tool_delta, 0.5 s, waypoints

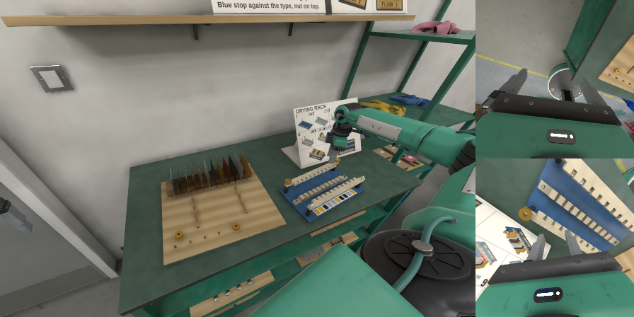R 412 499 639, 0 100 0, -29 0 -96, 42. L -508 361 186, 0 100 0, 85 0 53, 110. Base. Head -32 38. Camera 625, 0 62 78, 100 0 0

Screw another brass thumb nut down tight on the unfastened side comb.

R404616503500500432500 L500500500500500500500 B500500500
